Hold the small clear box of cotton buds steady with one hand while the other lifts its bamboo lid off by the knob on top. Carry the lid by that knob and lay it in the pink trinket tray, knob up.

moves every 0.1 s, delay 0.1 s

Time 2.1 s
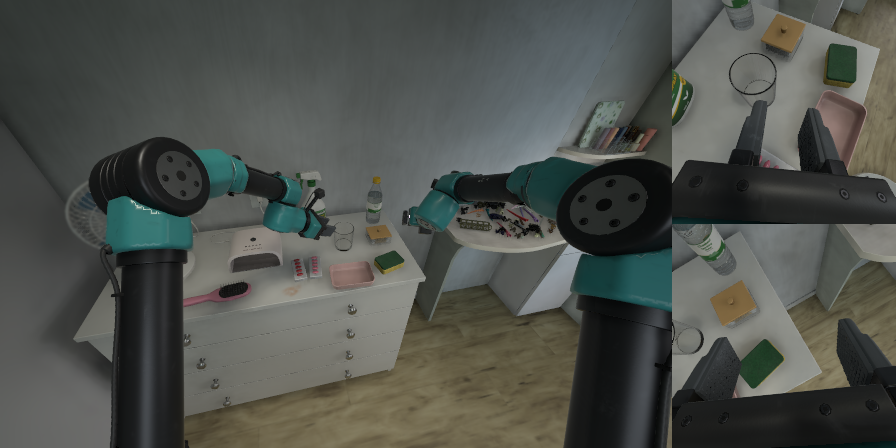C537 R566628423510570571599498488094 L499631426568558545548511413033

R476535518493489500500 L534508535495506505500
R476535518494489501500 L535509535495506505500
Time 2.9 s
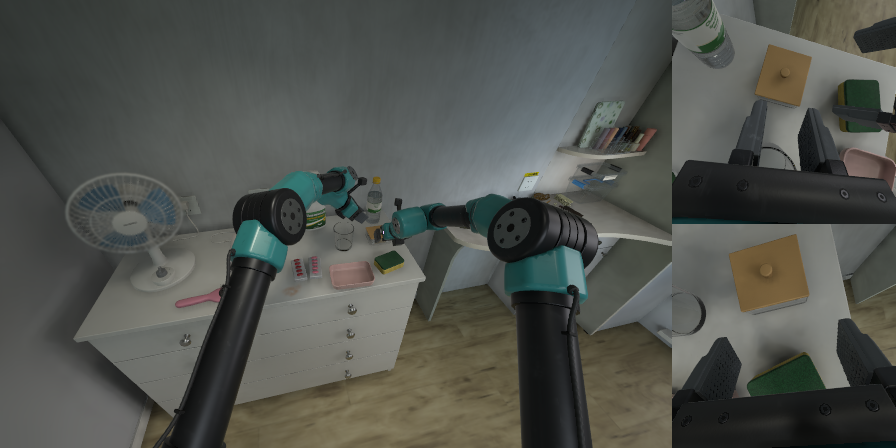C537 R548657438490579560599500517094 L529642453565573523531502405033

R494515509500496500500 L517515508498503502500
R496511506500497500500 L511512504498502501500
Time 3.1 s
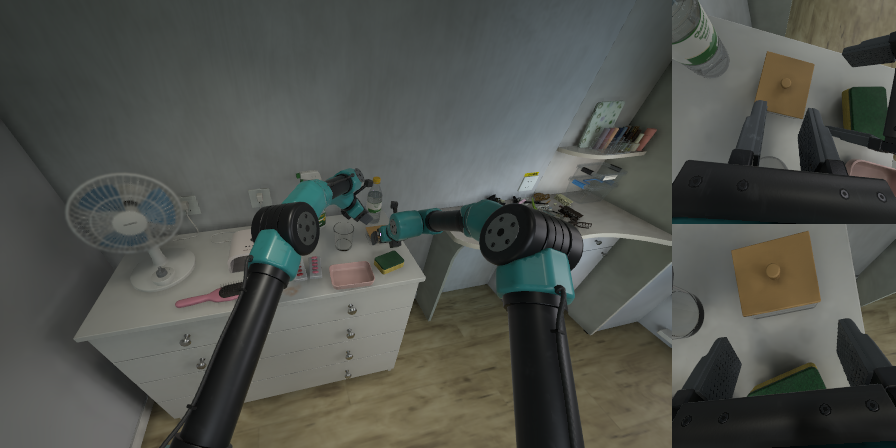C537 R547660440488579560598500520094 L533645455564574520529501404033

R497506503 L506506502
L501503501500500500500
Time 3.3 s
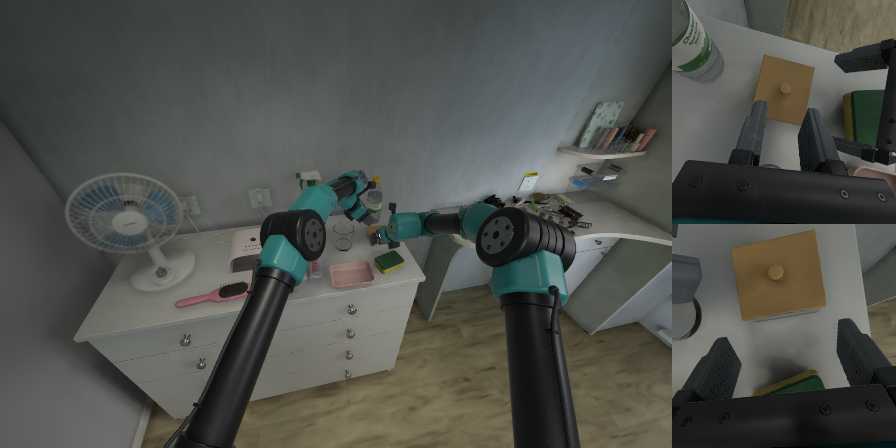C537 R546662441488579560598500521094 L535647456564574518528500404033

L500500500
hold
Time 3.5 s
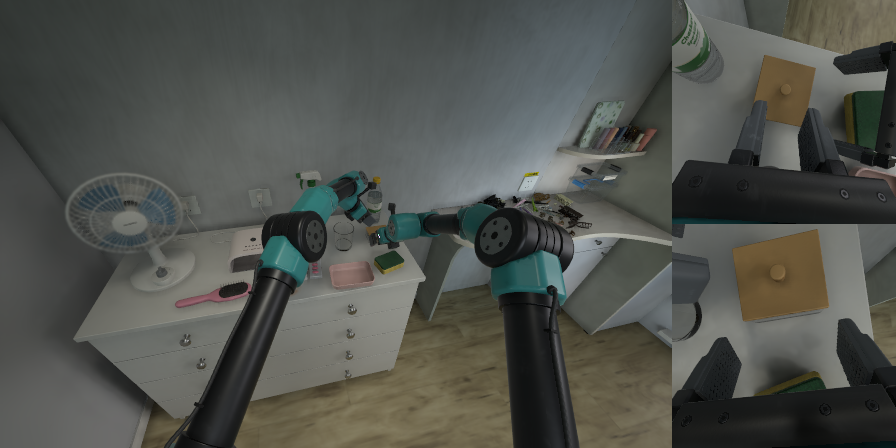C537 R546662441488579560598500521094 L535647456564574519528500404033

hold
R501503500 L501501500
R501508501 L504503501
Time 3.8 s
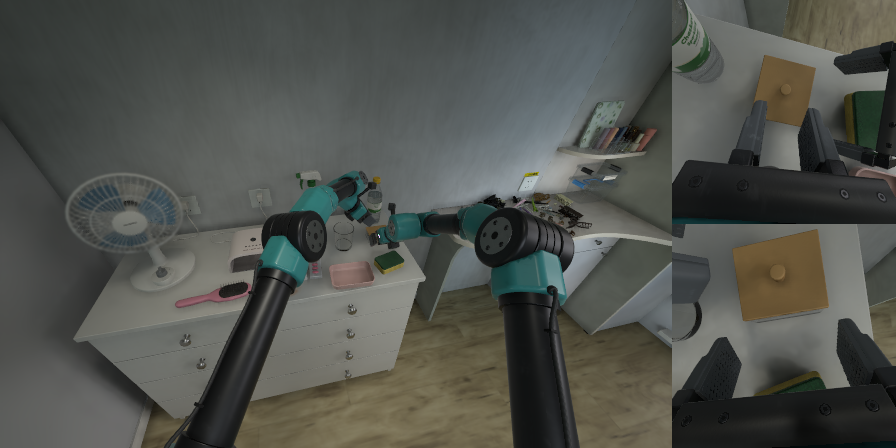C537 R546662441488579560598500521094 L535647456564574519528500404033

R501514503 L509506502
R500519505500500501500 L513510503
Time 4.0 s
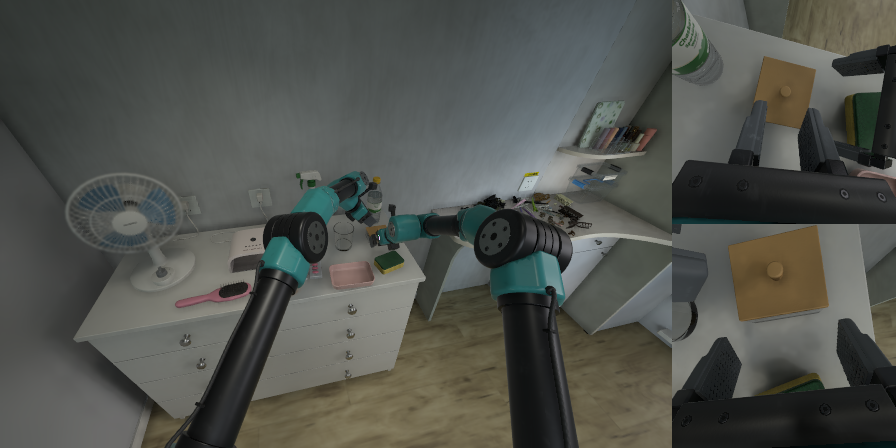C537 R547665442487579560598500521094 L537648456564574519528500404033

R500518507 L516513503
R499514509 L517514504500501500500
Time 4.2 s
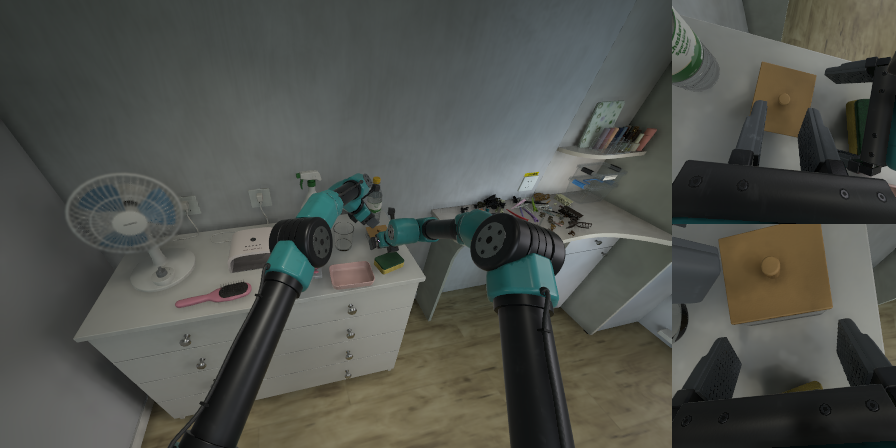C537 R547669443487579560598500521094 L540651457564574519528500404033

R499509508 L516515504
R499504506 L513514503
